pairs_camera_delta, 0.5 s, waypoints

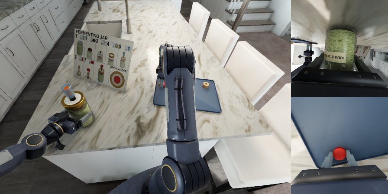R 110 -90 883, 0 67 75, -32 71 -63, 42. L -314 70 657, 30 -44 85, -95 -23 21, 94. Base. Head -34 48. Camera 618, 0 -67 -75

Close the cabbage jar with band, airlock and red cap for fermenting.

R: position x=-18 y=-27 z=-48 rotation rx=+0.2 ry=+0.4 rz=+0.4 grip=-9 | L: position x=+0 y=+0 z=+0 rotation rx=+0.0 ry=-0.3 rz=-0.3 grip=-9 | base forward=+0 left=+0 turn_left=+0.0 | head pan=+0.1 tilt=+0.0
